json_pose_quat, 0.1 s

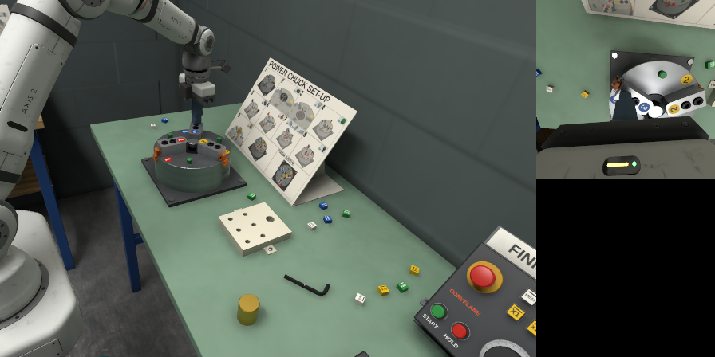R 598 273 997, 1 1 -100, 8 -100 -1, 0. Base. Camera 146 -556 1474, 55 60 -58, 79 -61 12
{"arm": {"position": [0.598, 0.273, 0.997], "rotation": [0.004, -0.999, -0.041, -0.004], "gripper": 0.000}, "base": [0.000, 0.000, 0.000]}

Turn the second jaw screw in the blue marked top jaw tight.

{"arm": {"position": [0.598, 0.273, 0.987], "rotation": [0.003, -0.982, 0.190, -0.003]}}
